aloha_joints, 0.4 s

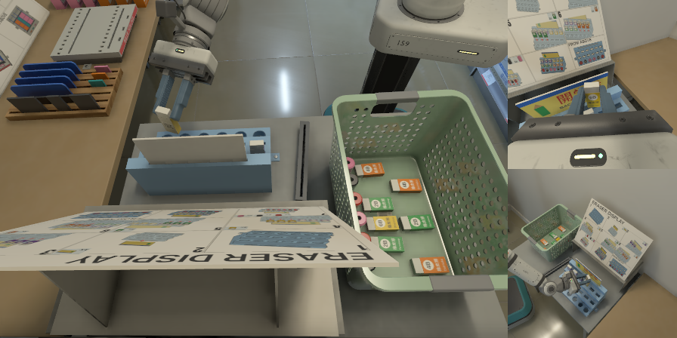R joints 49 45 91 -76 -43 47, 650 -459 1026, 91 -4 -40, -4 -100 0, 26. Torso joints 528. Camera 931 -164 1427, -45 -22 -86, -32 94 -7
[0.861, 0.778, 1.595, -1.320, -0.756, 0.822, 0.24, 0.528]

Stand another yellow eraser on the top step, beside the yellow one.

[0.931, 1.040, 1.233, -1.604, -1.040, 0.941, 0.00, 0.528]
